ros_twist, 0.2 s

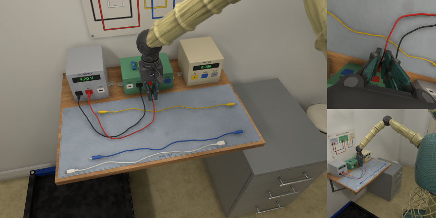R 809 -404 59, -1 0 -100, 54 84 -1, 10. Camera 289 66 755, 46 -48 -75, -71 -70 1

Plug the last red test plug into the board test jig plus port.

twist: {linear: {x: 0.021, y: -0.012, z: -0.010}, angular: {x: 0.00, y: 0.00, z: 0.00}}
gripper: {position: 0.000}
